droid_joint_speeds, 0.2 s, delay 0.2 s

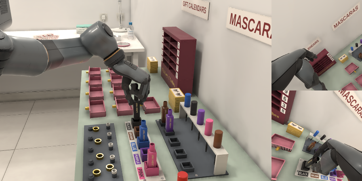R joints 38 61 -66 121 21 -78 91, 537 -171 91, 0 0 -100, 96 -28 0, 6, tips 16 30 124, 25 59 125, 6 45 63, -13 42 57. L joints 67 61 -41 126 63 -98 70, 543 113 392, 0 0 -100, -100 0 0, 96, tips 17 13 122, 29 -106 123, 6 -107 125, -18 -107 121. Torso joints 714. Base. Camera 442 -925 448, 11 91 -39, 99 -12 0

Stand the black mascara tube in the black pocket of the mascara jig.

[0.01, -0.05, -0.11, -0.10, -0.06, 0.06, 0.04, 1.00, 0.000, 0.000, 0.000, 0.000, 0.000, 0.000, 0.000, 0.000, 0.000, 0.000, 0.000, 0.000, -0.01, 0.00, 0.00, 0.01, -0.01, 0.00, 0.01, 0.00, 0.000, 0.000, 0.000, 0.000, 0.000, 0.000, 0.000, 0.000, 0.000, 0.000, 0.000, 0.000, 0.005, 0.000, 0.000, 0.00]
